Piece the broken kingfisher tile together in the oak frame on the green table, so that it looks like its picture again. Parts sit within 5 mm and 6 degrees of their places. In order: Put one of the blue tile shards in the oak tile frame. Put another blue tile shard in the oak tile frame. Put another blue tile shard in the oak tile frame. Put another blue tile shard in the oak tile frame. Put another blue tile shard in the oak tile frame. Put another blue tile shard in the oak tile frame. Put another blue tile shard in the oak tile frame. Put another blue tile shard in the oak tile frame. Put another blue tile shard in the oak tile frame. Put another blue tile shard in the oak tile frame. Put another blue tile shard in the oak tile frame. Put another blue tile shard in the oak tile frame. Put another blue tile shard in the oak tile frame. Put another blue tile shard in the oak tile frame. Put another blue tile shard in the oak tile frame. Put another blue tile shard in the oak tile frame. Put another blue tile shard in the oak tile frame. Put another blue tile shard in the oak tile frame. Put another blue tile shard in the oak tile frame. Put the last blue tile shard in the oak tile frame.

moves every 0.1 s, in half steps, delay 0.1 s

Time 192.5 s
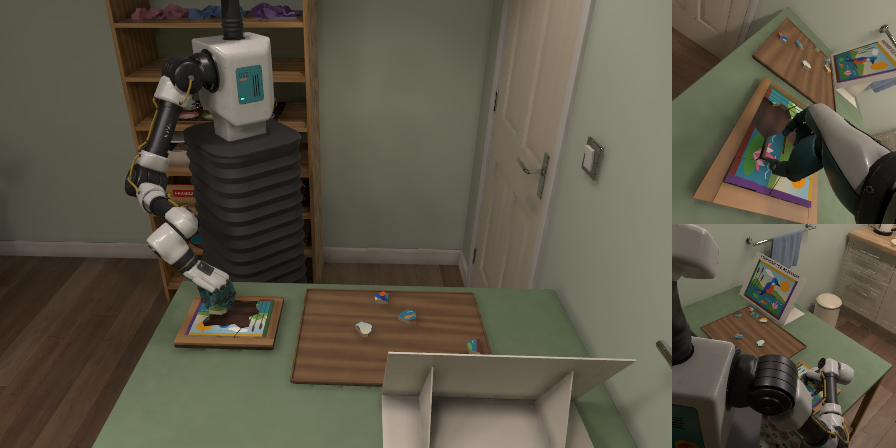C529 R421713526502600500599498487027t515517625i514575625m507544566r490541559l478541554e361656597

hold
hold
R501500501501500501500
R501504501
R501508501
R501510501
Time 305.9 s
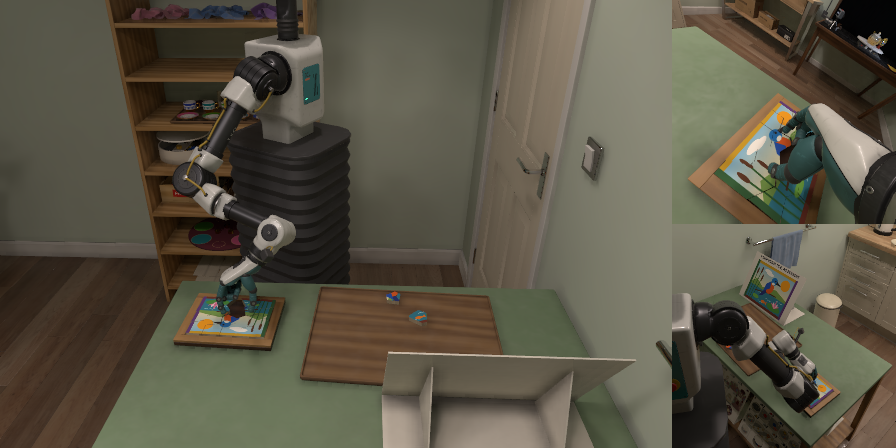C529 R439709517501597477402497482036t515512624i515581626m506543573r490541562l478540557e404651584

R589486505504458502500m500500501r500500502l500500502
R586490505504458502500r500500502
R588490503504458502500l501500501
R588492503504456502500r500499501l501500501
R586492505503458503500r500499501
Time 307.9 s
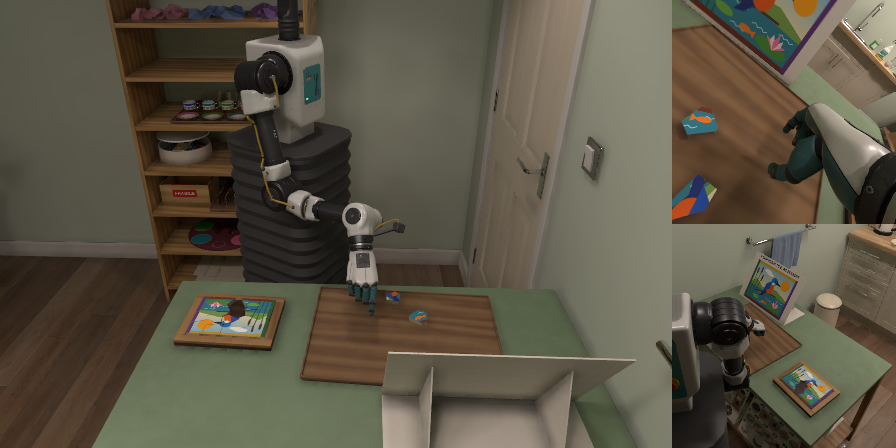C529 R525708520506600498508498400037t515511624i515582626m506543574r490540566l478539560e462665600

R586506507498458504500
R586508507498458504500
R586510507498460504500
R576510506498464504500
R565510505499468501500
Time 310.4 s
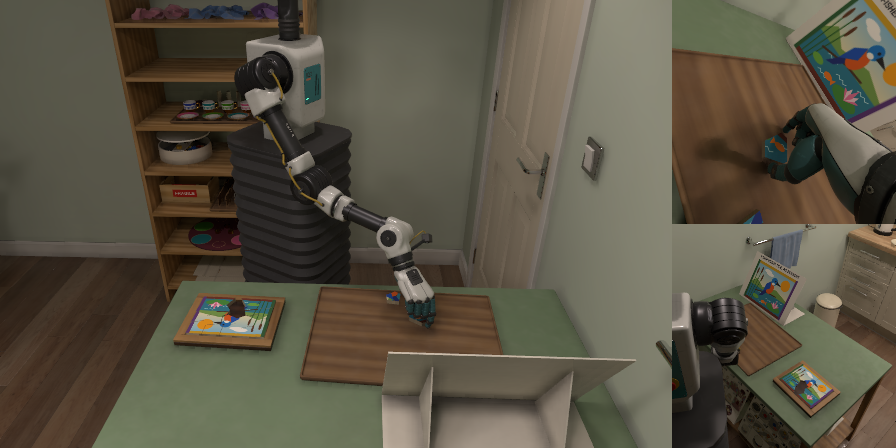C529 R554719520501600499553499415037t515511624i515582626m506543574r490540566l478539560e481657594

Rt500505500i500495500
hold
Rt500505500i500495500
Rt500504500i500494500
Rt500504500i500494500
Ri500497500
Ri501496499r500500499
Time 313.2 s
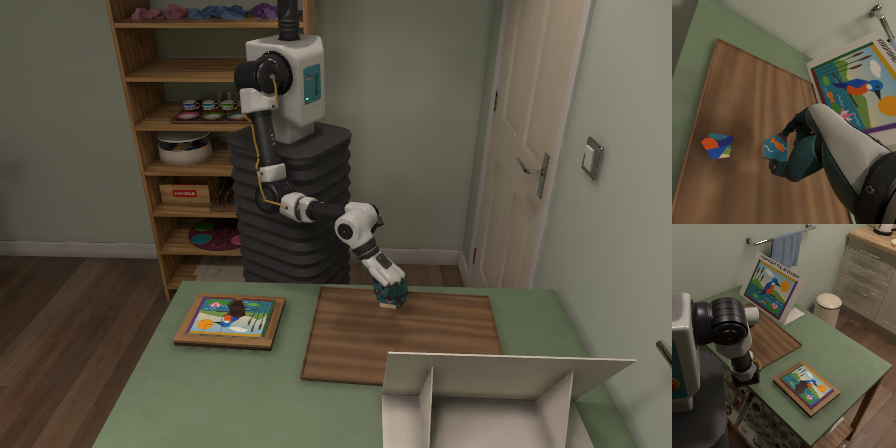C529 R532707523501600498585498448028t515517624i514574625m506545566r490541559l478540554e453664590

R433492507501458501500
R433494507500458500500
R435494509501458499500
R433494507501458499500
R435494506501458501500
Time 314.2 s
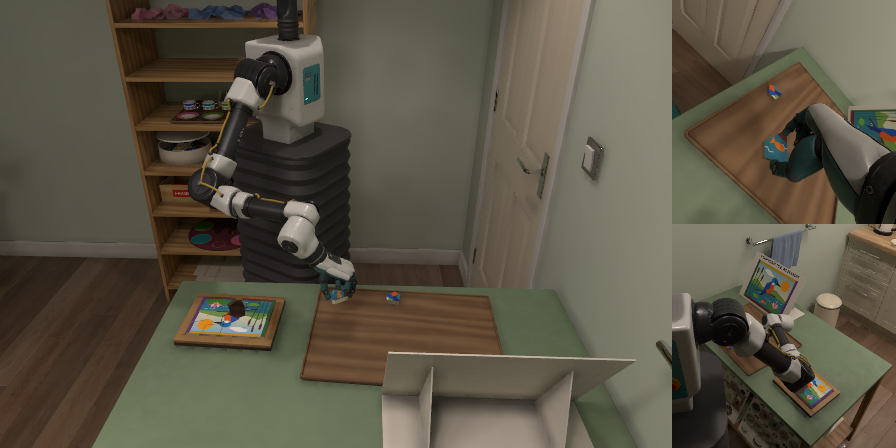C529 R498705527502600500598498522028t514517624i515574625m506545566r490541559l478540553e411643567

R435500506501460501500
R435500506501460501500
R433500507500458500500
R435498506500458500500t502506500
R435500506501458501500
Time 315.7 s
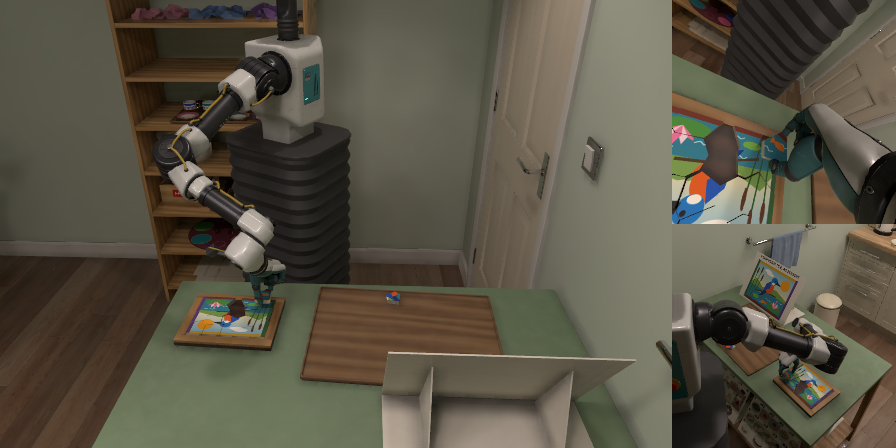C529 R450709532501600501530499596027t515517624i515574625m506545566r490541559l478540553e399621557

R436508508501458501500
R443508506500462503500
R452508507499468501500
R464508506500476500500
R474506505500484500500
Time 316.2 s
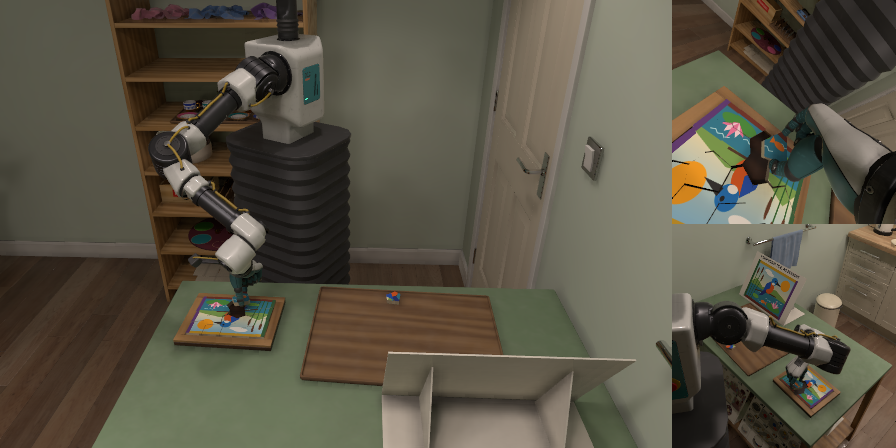C529 R434712534500600501494499600027t515517624i515574625m506545566r490541559l478540553e396619558

R490502504501492501500
R497498503
hold
R501496501499500501500
hold
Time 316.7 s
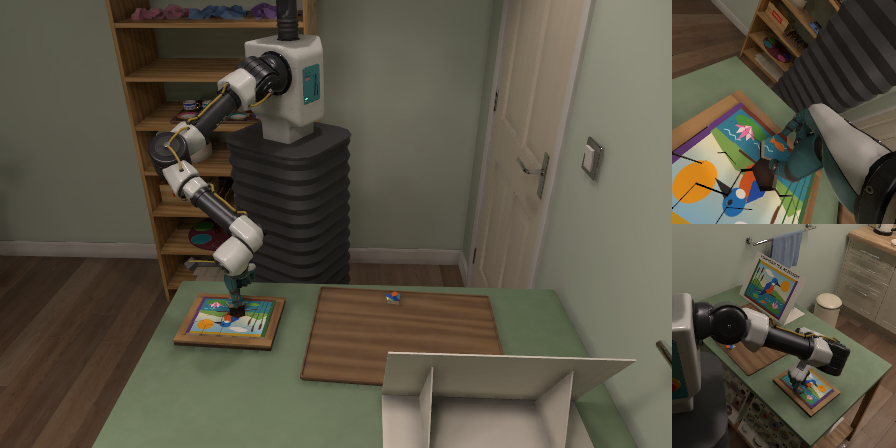C529 R431713534500600502489498599027t515517624i515574625m506545566r490541559l478540553e396620558

Rt499506499
R501498501499500501500
R504498502497498503500
R506500503496498504500
R503500503
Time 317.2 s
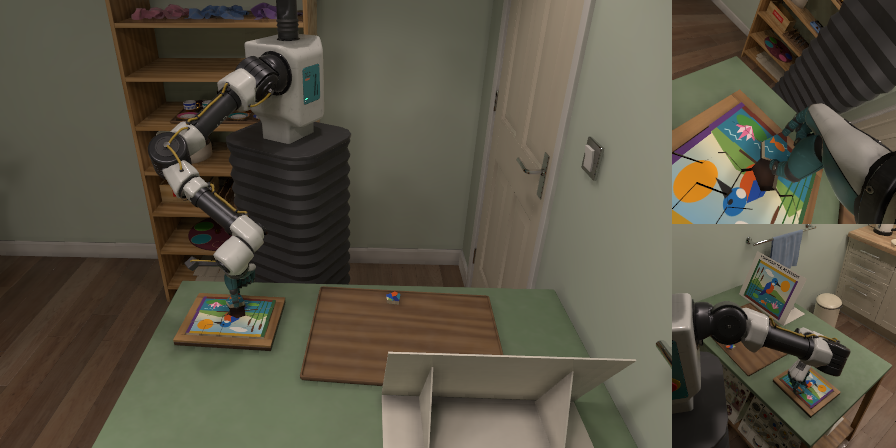C529 R432713534498600500488500599028t514517624i515574625m506545566r490541559l478540553e396621559

R501504501
R501506501
R503506503
R501504501
R500502497504500502500
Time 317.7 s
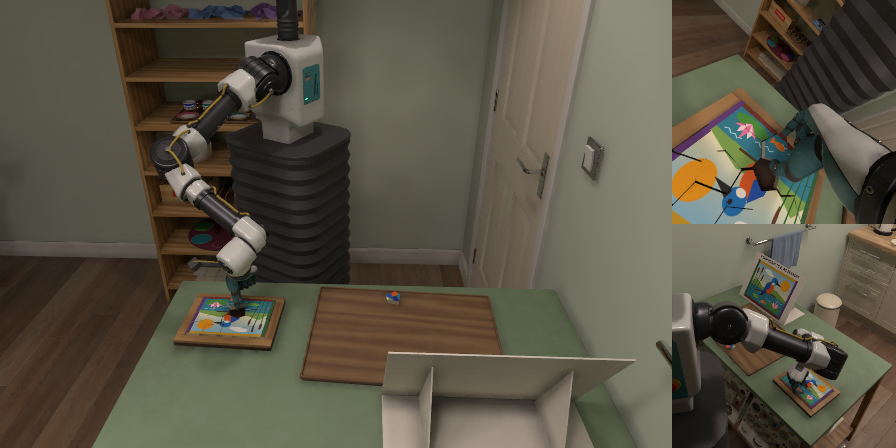C529 R432715535497600499488500599028t514517624i515574625m506545566r490541559l478540553e396624561

R500502494515500502500
R500502494520500504500
R501500499513500502500
hold
hold
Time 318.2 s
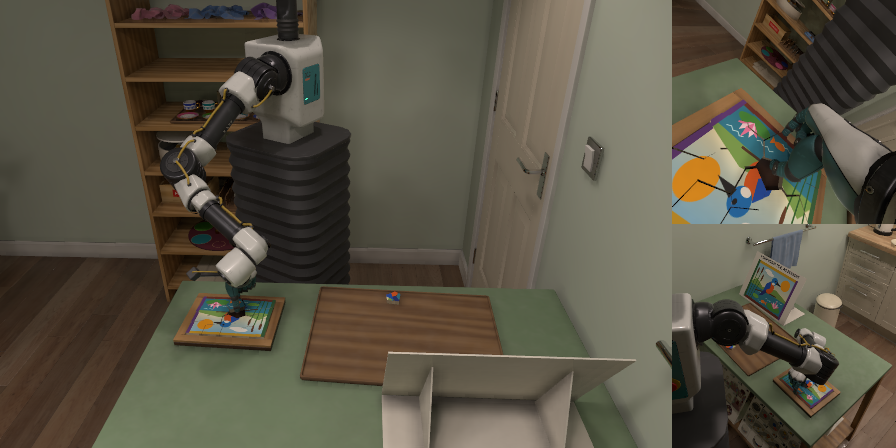C529 R431716534496599509488490599028t514517624i515574625m506545566r490541559l478540553e401632562

hold
hold
Rt501505500i501496500
Rt500502500i500499500
Rt500499500i500501500
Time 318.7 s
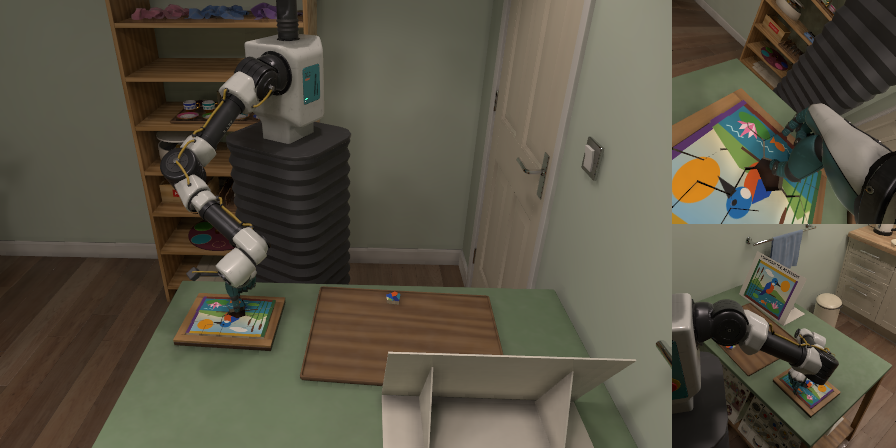C529 R431716534496600509488490599028t514517624i515575625m506545566r490541559l478540553e401632562

Rt500497500i500503500
Rt500495500i500504500
Ri500504500
Rt500498500i500503500m500499504r500500502l500500502
Ri500502500m500499505r500500504l500500503
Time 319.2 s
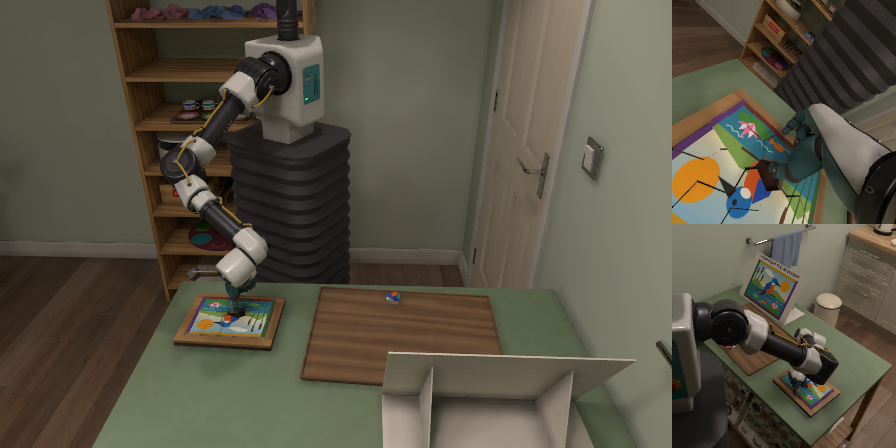C529 R431716534496600509488490599035t514512624i515579625m506545567r490541559l478540553e401632562

Rm500500506
Rt501500500m500500504r499500503l500500503
hold
Rr500500502
Rm500500501r500500502l501500501
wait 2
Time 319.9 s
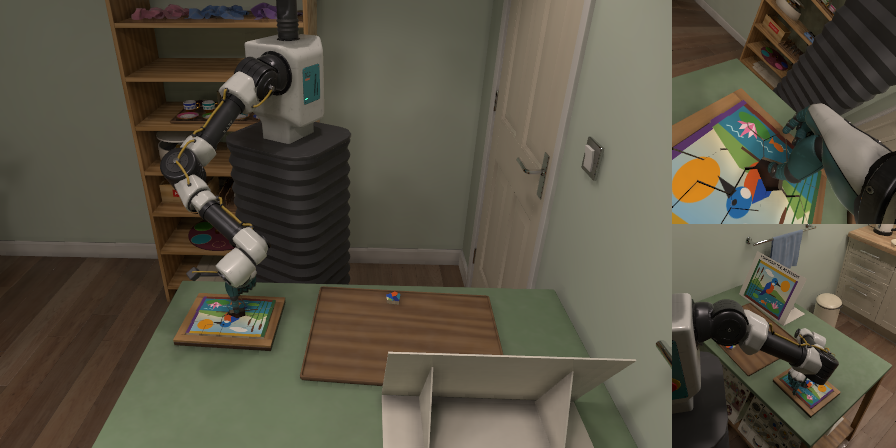C529 R431716534496600509488490599035t515512624i515581625m506544574r490540566l478539559e401632562

Rr500499501l500499501
R503496503
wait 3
R501490501
R501482501
R503474500
R504472502500502500500i500499500
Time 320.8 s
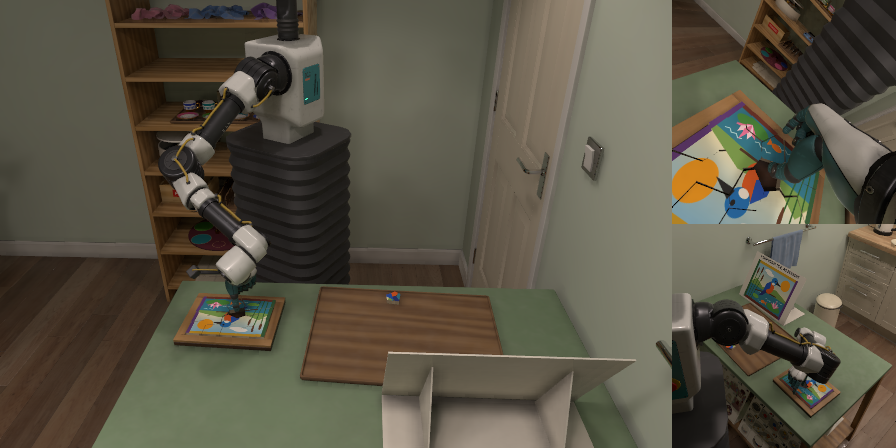C529 R431714534496600509488491599035t515512624i515581625m506544574r490540566l478539559e400630561

R517472503500508500500t500505500i501495500m500500499r500500499
R535476506500516500500t500504500i500497500m499500500r500500501
R559480508500526500500t500505500i500496500m500500499r500500499
R577482510499536499500t500499500i500499500m500500501r500500501
R589484510499540499500t499500500i500501500
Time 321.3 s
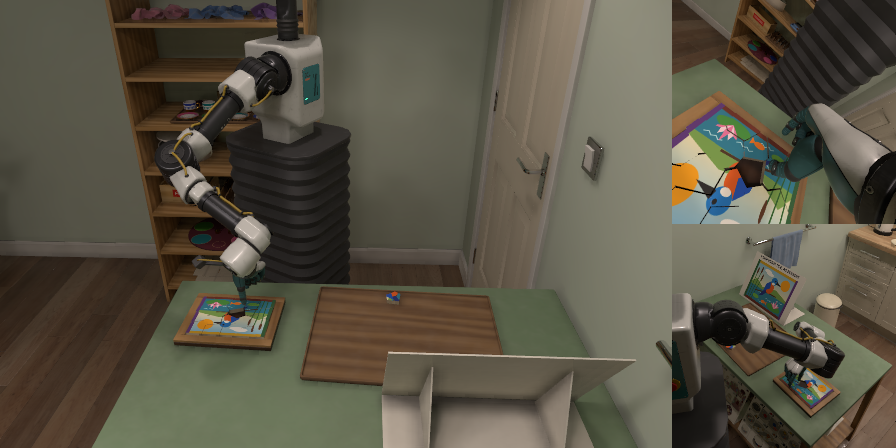C529 R442709535498600509504491600029t515517624i515576625m506544574r490540566l478539559e400625558

R589484510499540499500t500499500i500501500
R587488512499540499500
R587490512497542500500
R587492512497542500500
R587492512497540500500
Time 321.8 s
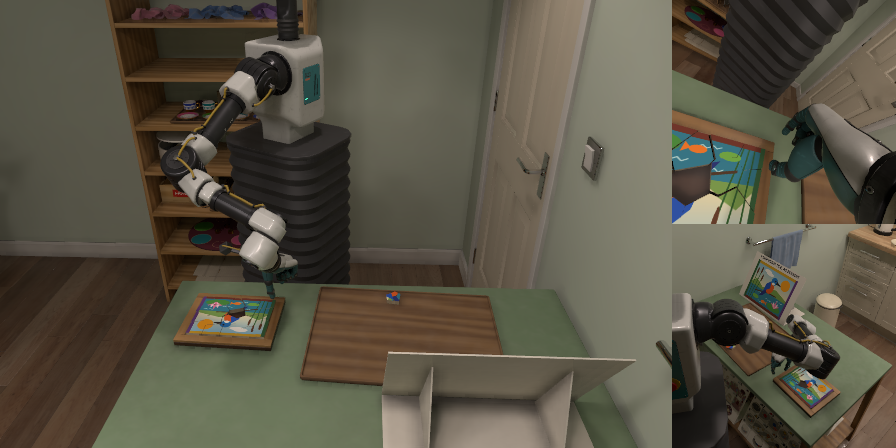C529 R463706537501600508539493592030t515516624i515577625m506544575r490540566l478539559e404630559

R586494510499540499500
R587494512499540499500
R587496512497540500500
R587498512497540500500
R587500512497540500500
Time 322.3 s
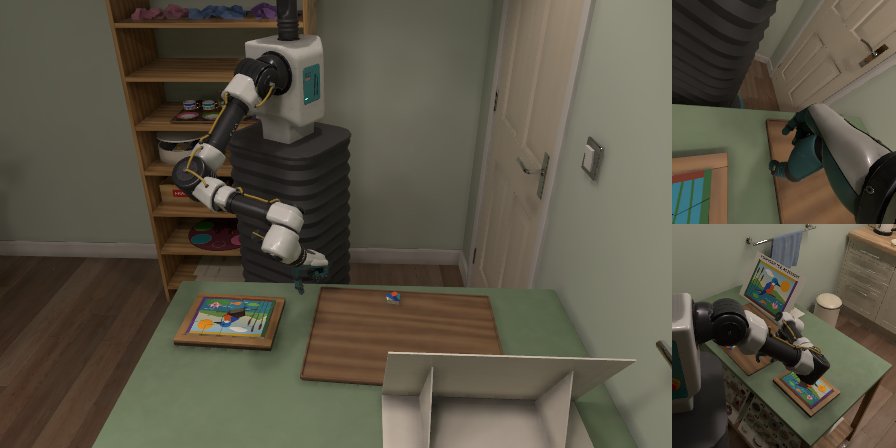C529 R483706539502600506565494576030t515516624i515577625m506544575r490540566l478539559e408637562

R587500512497540500500
R587500512497540500500
R587502512497540500500
R587504512496540501500
R587504512496540501500
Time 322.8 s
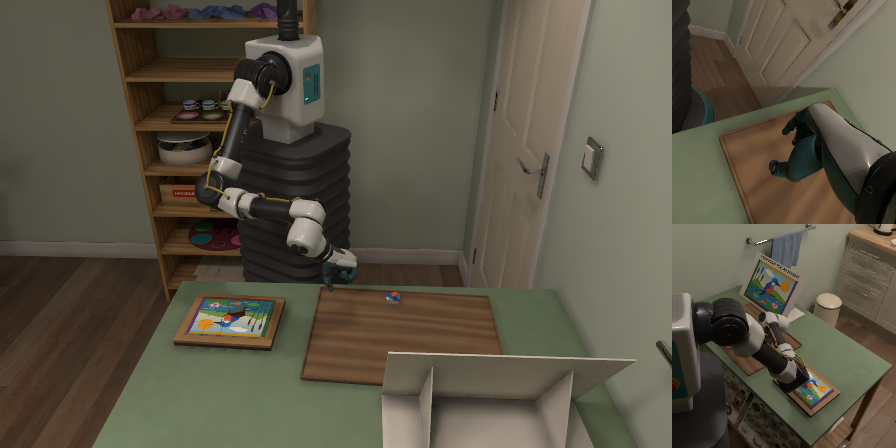C529 R504707541503600503587495550030t515516624i515577625m506544575r490540566l478539559e419651571

R586506510497540500500
R587508512499540501500
R587510512499540501500
R587510512497540503500
R577512510497536503500
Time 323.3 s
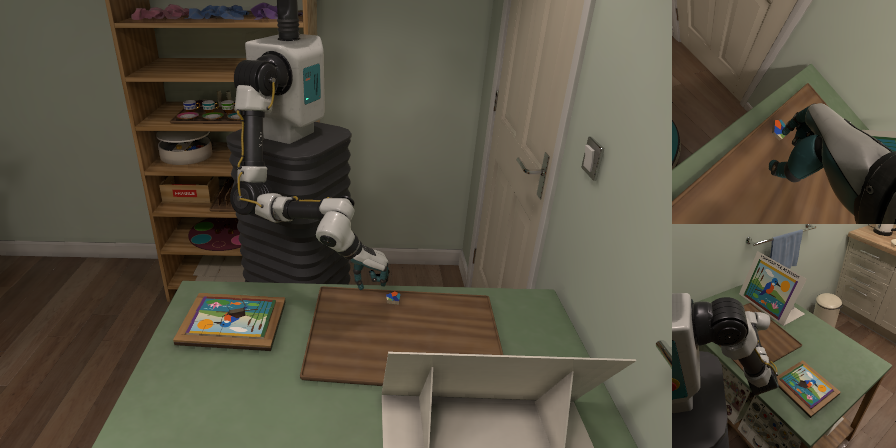C529 R526709543503600501598497517030t515516624i515577625m506544575r490540566l478539559e439663586

R566512509499530501500
R548514507497524500500
R531512504497516500500
R515506502
hold
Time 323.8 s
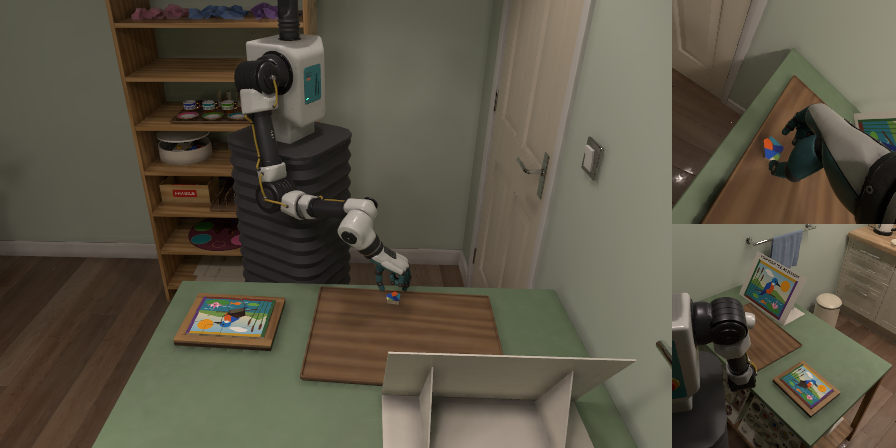C529 R539713544502600500600498496030t515516624i515577625m506544575r490540566l478539559e456666596

R500498503
hold
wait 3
R498498504
hold
hold
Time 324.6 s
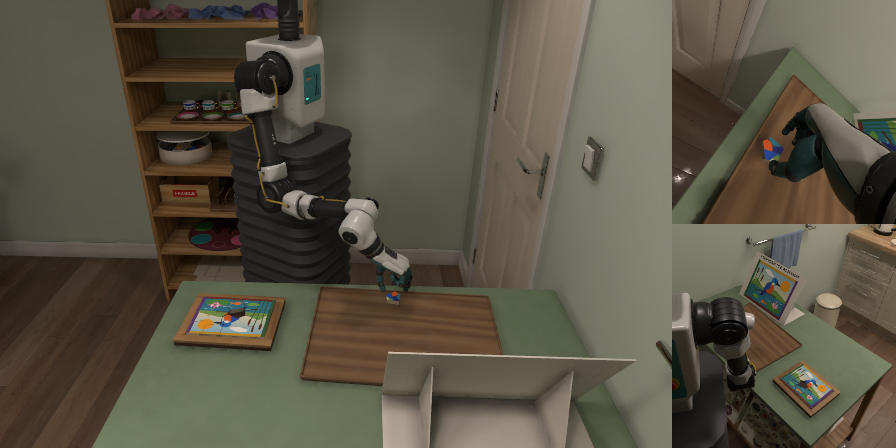C529 R539713544502600500600498496030t515516624i515577625m506544575r490540566l478539559e456666596

hold
R500512500500502500500
R500524500
R500528500
R501520501
R500512503
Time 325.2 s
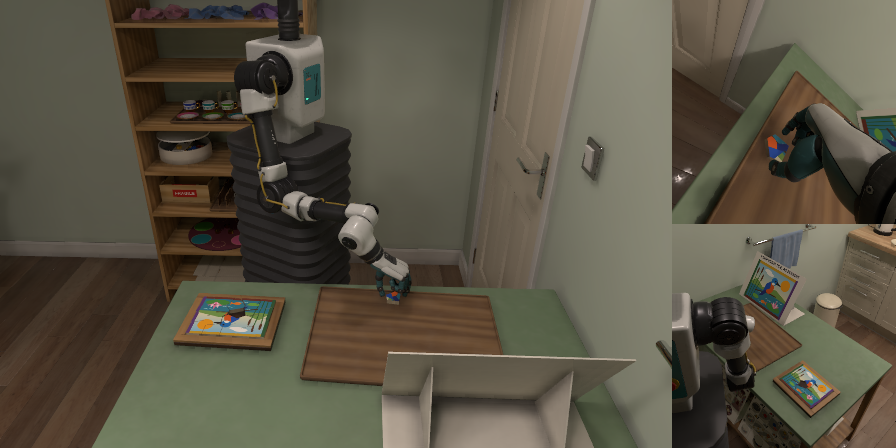C529 R539718544502600500600498495030t515516624i515577625m506544575r490540566l478539559e456666597

R500508503
hold
hold
hold
Rt500505500i500495500
hold
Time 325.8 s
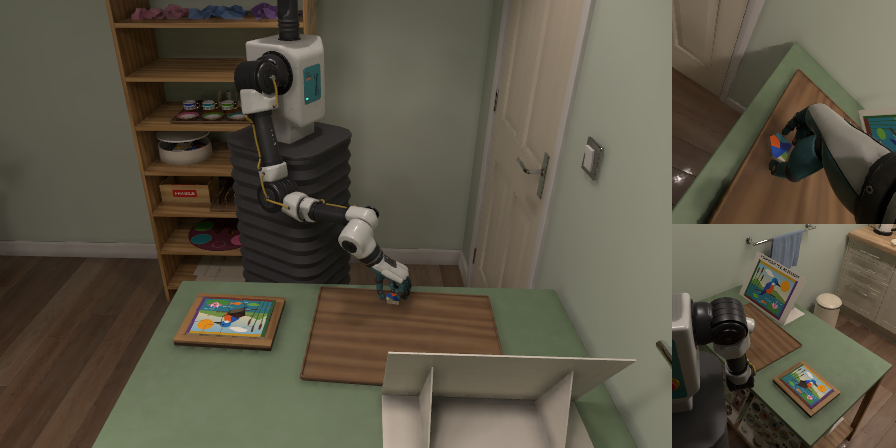C529 R539719544502600500600498495029t515516624i515577625m506544575r490540566l478539559e456666597

Rt500505500i500495500
Rt500504500i500495500
Rt500504500i500495500
Rt500504500i500495500
Rt500503499i500497499m500500499r500500499
Rt500505499i500494499m500500497r500500497l501500498
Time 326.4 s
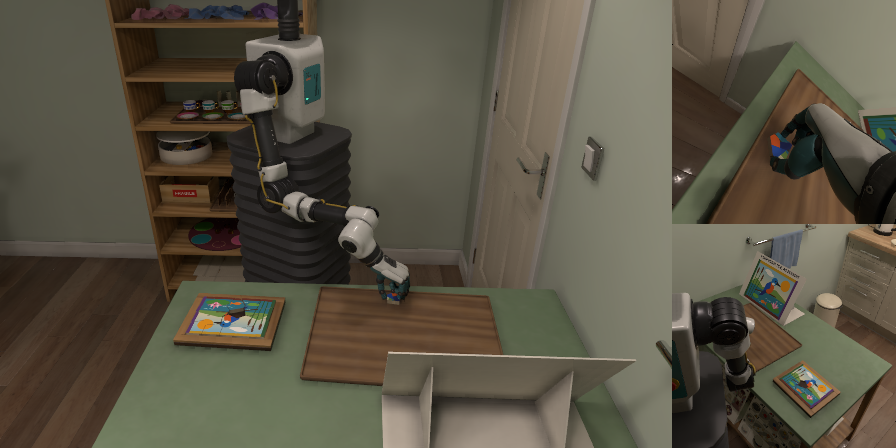C529 R539719544502600500600498495021t515521625i515571626m506544575r490540566l478539559e456666597

hold
Rt501507499i501493499m500500497r500500497l501500497
Rm500500497r500500497
Rt500507499m500500497r500500497l500500498
hold
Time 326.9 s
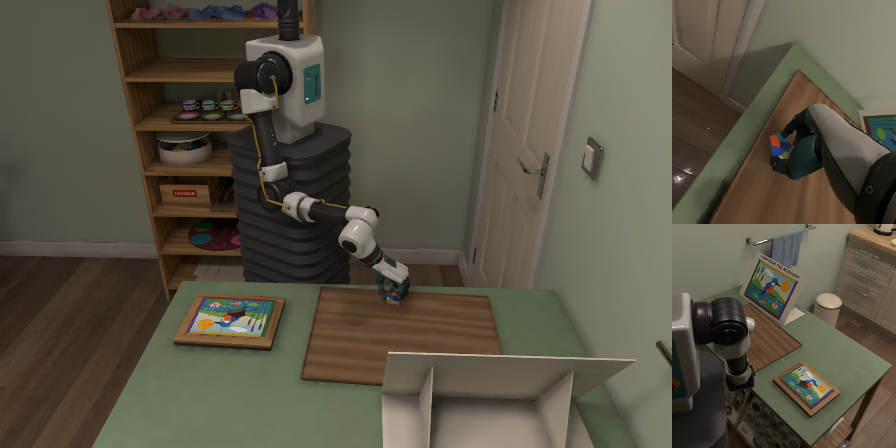C529 R539719544502600500600498495020t515522624i515570626m506544570r490540562l479539556e456666597

R500494503m500500497r500501498l500501498
R500484503
R500472503
R500460500
R499454501501498501500t501507499r500501499
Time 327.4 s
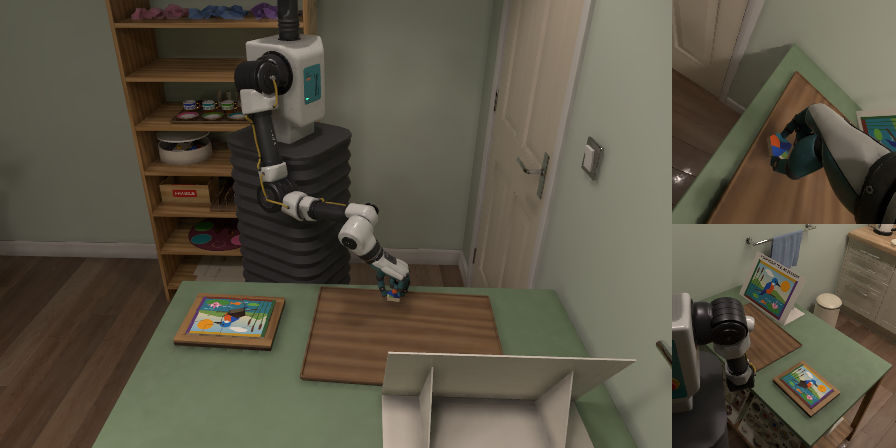C529 R539716544502600500600498495020t515522624i515570626m506544567r490541560l479540554e456666597

R486460499501492501500
R472472496500484500500
R448482491499472501500
R437482488500464500500
R427484486500458500500
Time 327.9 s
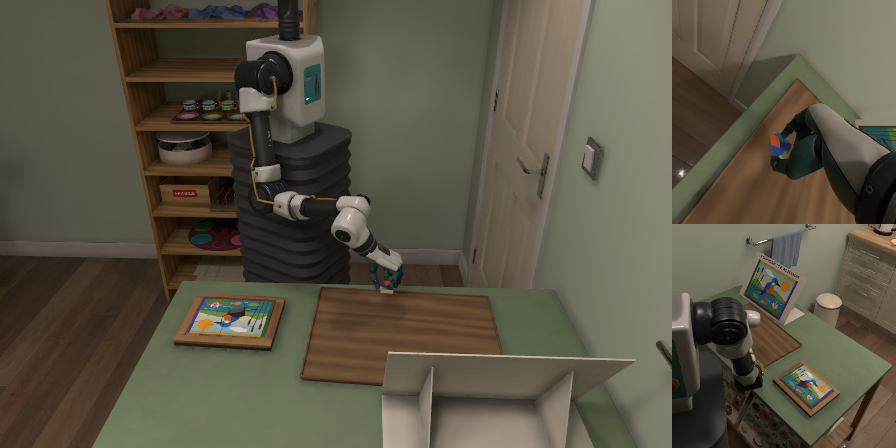C529 R530709542501600500599499512020t515522624i515570626m506544567r490541559l479540554e447664589

R427486486500458500500
R427488486500458500500
R425490487501458501500
R427490486503458500500
R428492487501458499500
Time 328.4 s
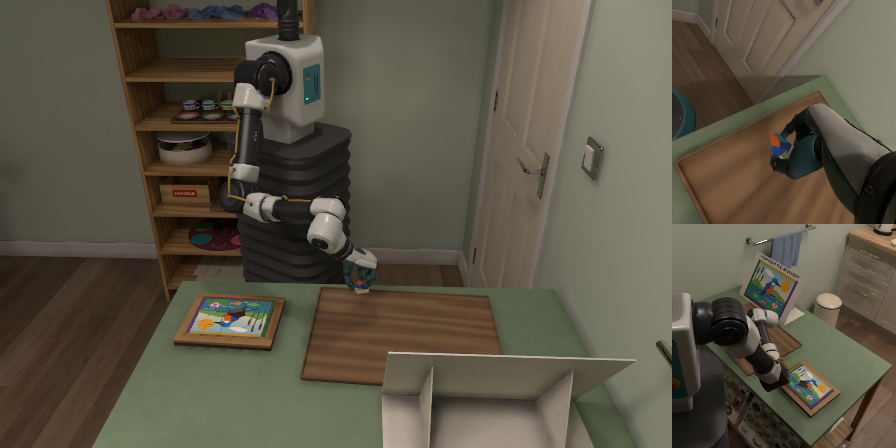C529 R512706539501600500589499546020t515522624i515570626m506544567r490541559l479540554e430657575

R427494486500460500500
R427496486500460500500
R427494486501460501500
R428496487501458501500
R428496487501458501500
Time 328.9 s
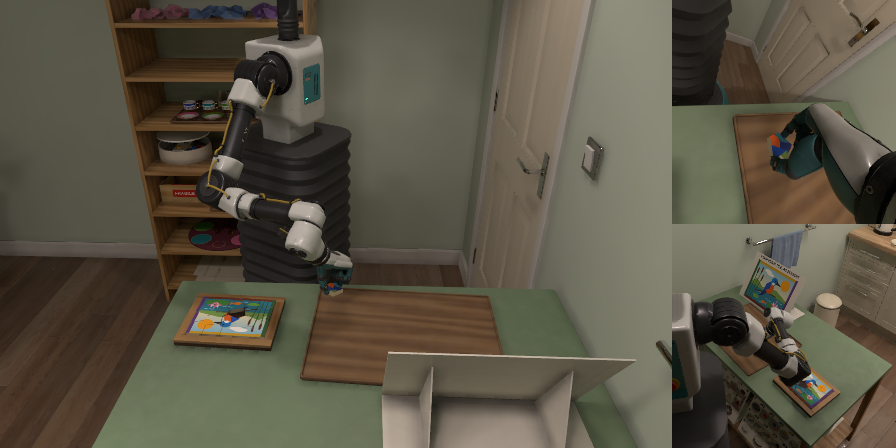C529 R493706535502600501567498574020t515522624i515570626m506544567r490541559l479540554e420647566

R428498485500458500500
R427498486500460500500
R428500487501460501500
R428500487501460501500
R430500486500458500500
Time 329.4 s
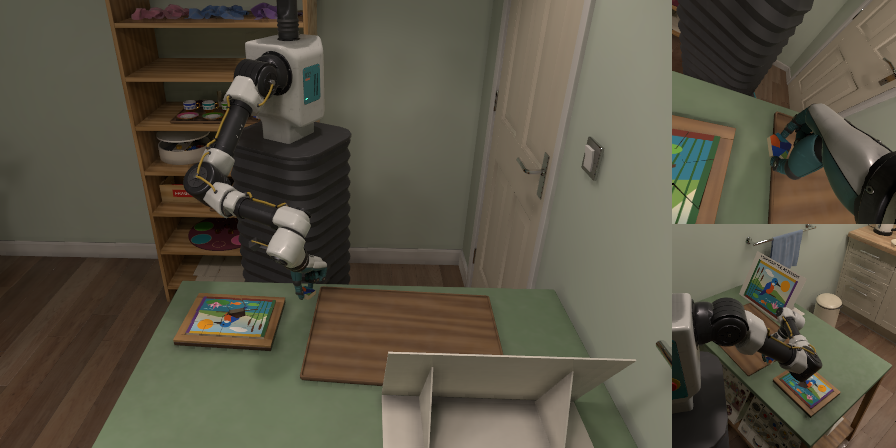C529 R477706532501600502541498591020t515522624i515570626m506544567r490541559l479540554e415641562

R428502487500458500500
R428502487500458503500
R428504487500460503500
R428504487499460501500
R427506486500460500500
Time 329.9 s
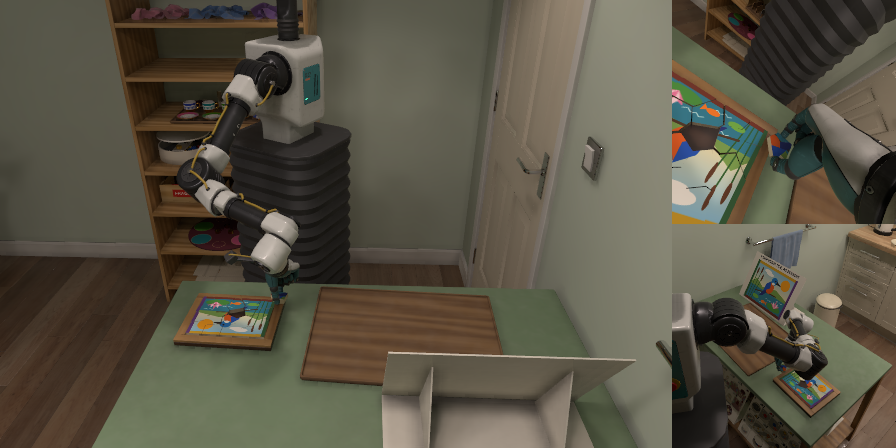C529 R457708528501600502503498600020t515522624i515570626m506544567r490541559l479540554e411637560

R427506486501458501500
R428508485500458503500
R431508488499460501500
R437510491500464500500
R445510491500468500500
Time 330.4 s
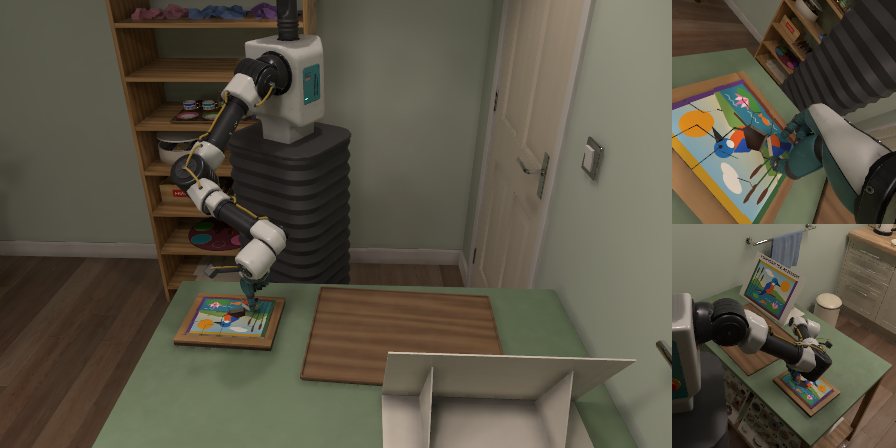C529 R439710525500600502469498595020t515522624i515570626m506544567r490541559l479540554e407635560

R461510493499476501500
R473508498499484501500
R487504501
hold
hold
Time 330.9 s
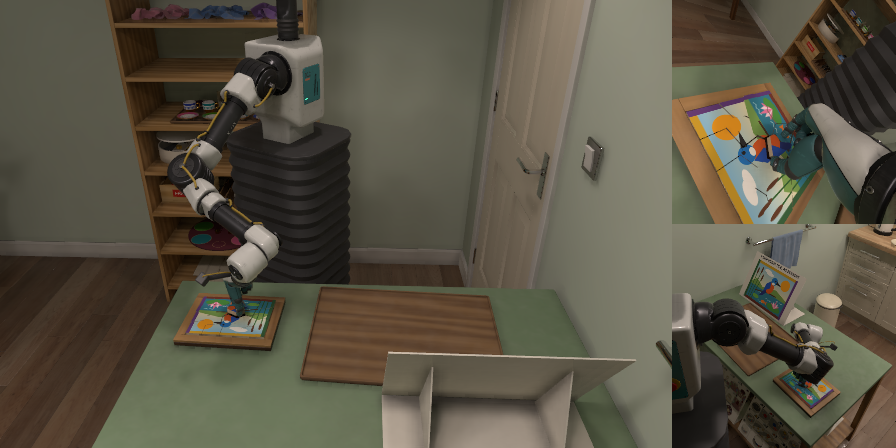C529 R433713524500600502457498590020t515522624i515570626m506544567r490541559l479540554e406635562

hold
hold
R503496500
hold
R503496500
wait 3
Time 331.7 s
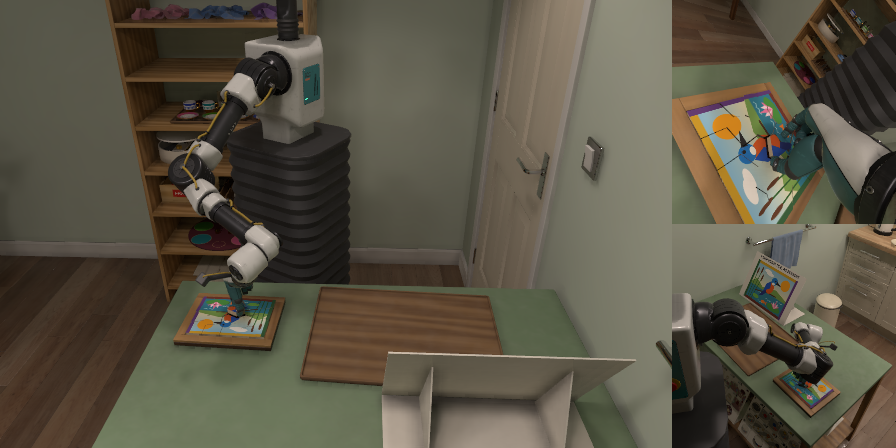C529 R433713523500600502457498590020t515522624i515570626m506544567r490541559l479540554e406635562

R501500501501500501500
R503504503
R503506503
R501504501
R501504501
R501502501
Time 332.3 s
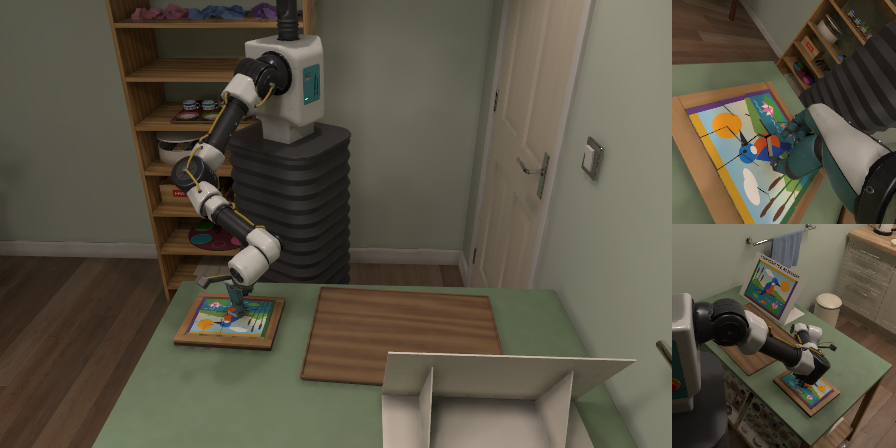C529 R433714524499600503457497590020t515522624i515570626m506544567r490541559l479540554e408638563

hold
R499498501
hold
R497498503
Rt502507499
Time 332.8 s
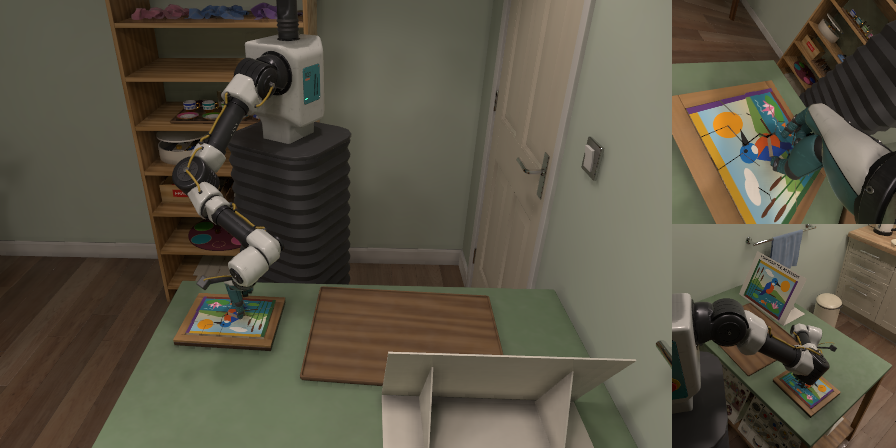C529 R433715523499600502457497590020t514522624i515570626m506544567r490541559l479540554e408638563

hold
hold
Rt501503499i500497499
Rt499500500i500499500
Rt500498500i500502500
Rt500496500i500504500
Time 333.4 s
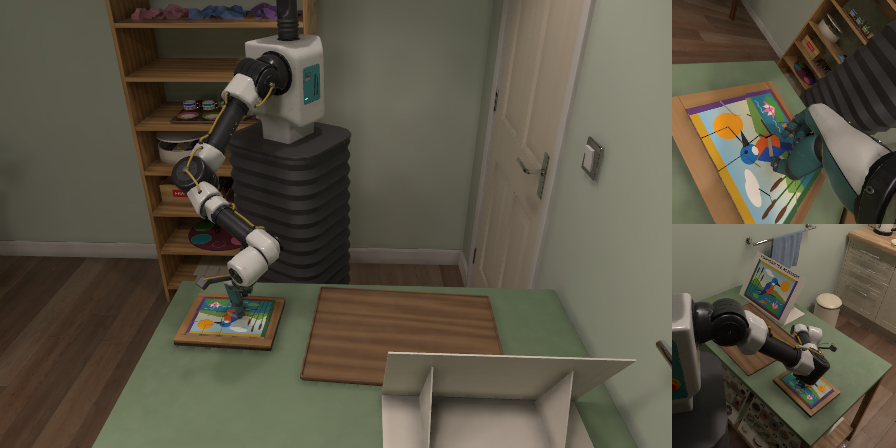C529 R433715524499600502457497590021t514521624i515571626m506544567r490541559l479540554e408638563

Rt500494500i500506500m500500502r500500502l500500501
Rt501494500m500500505r500499504l500499502
Rt501494500m500500506r500499505l501498503
Ri500501500m500500505r500499504l501498503
Ri500499500
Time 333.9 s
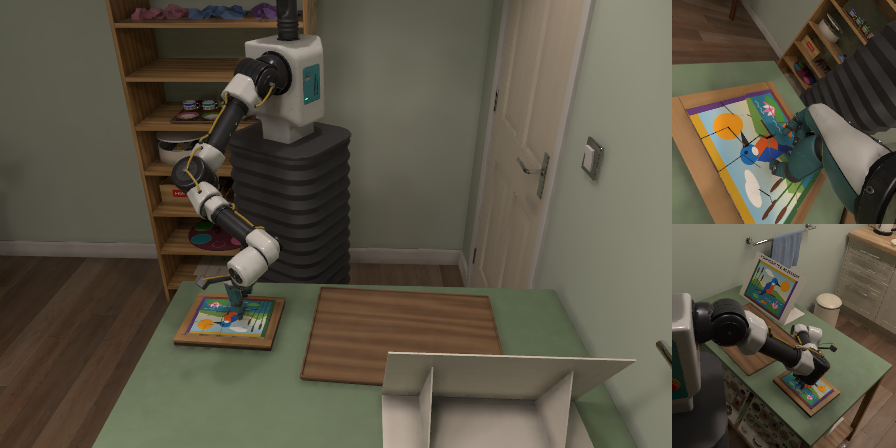C529 R433715524499600502457497590030t515516624i515577626m506544572r490540564l479538557e408638563

Rr500500502l500500502
Rm500500501
hold
Rt500499501l500501501
R501496501
R501486501
R504474504500502500500t500493500i500506500
R516464515500508500500t500483500i500518500
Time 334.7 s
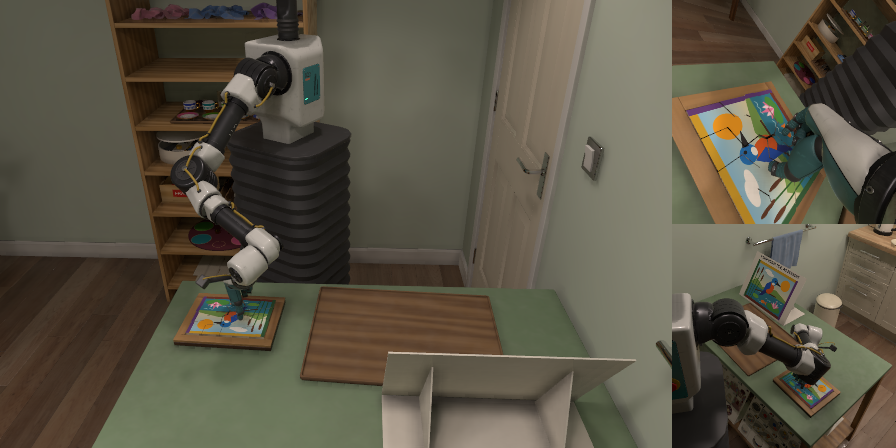C529 R433713524499600502458497591032t515513625i515577626m506544574r490540566l479539559e406636562

R531458531500516500500i500519500
R553456551500524500500
R570456566500532500500
R581456575501536499500
R583460578501538499500
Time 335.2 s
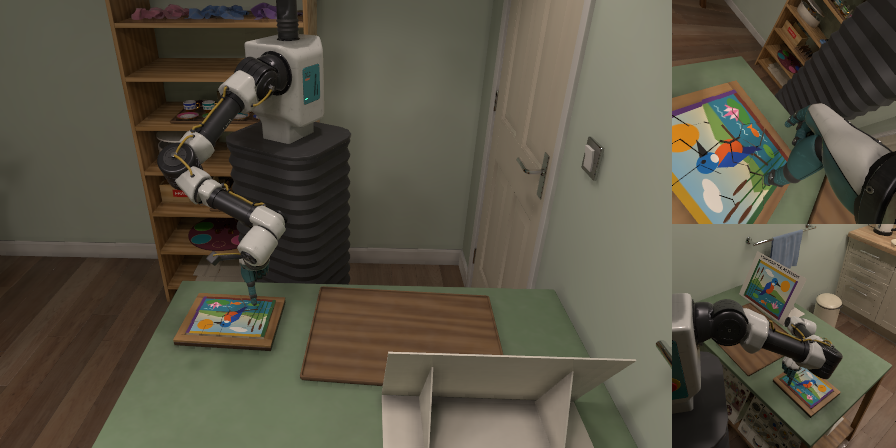C529 R446703536499600502478498597058t515497625i515596626m506544574r490540566l479539559e400625558

R581464578500538500500
R581468578499538499500
R582472577499538499500
R582476577500538497500
R585480577501538499500
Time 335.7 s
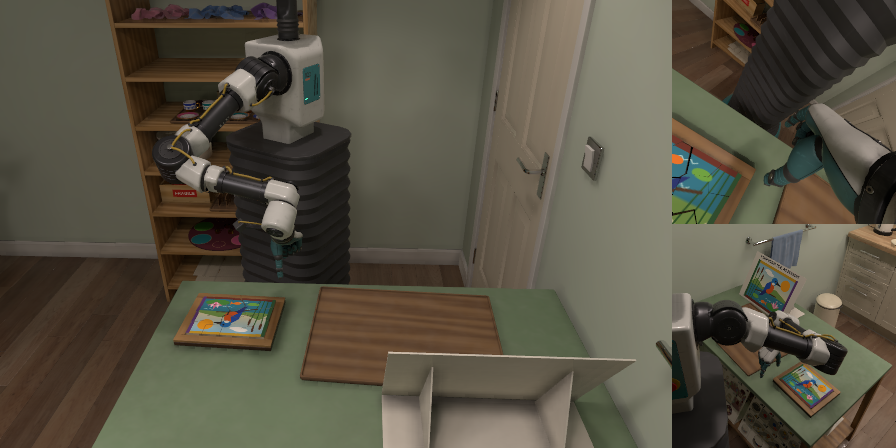C529 R464697552500600501506499600058t515497625i515596626m506544574r490540566l479539559e399622557

R584482575500536500500
R582486574499536499500
R579490574499536499500
R573496566500532500500
R563500559500528500500
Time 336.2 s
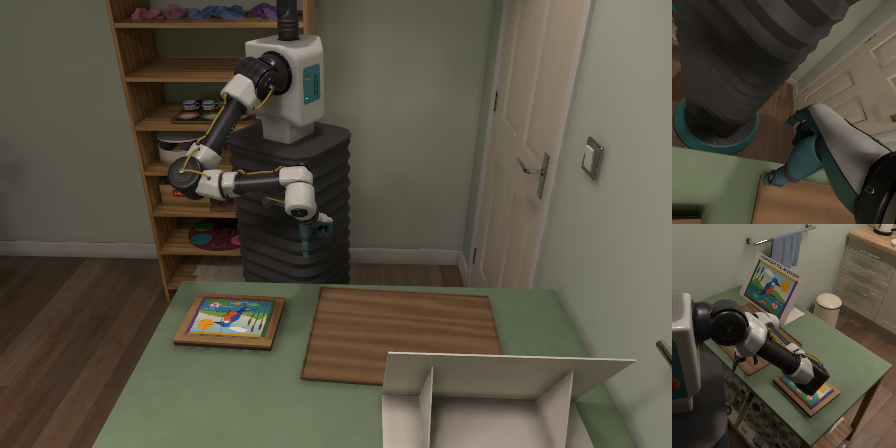C529 R485694572500600500538500592058t515497625i515596626m506544574r490540566l479539559e405646574

R548504543499522501500
R534506531499514501500
R518504516500506500500
hold
hold
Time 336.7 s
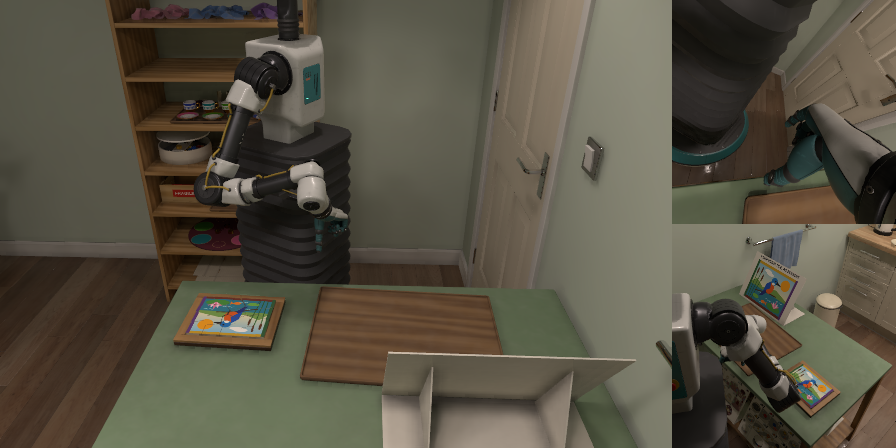C529 R493695578500600500548500587058t515497625i515596626m506544574r490540566l479539559e413657587

hold
hold
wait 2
R503500500
hold
hold
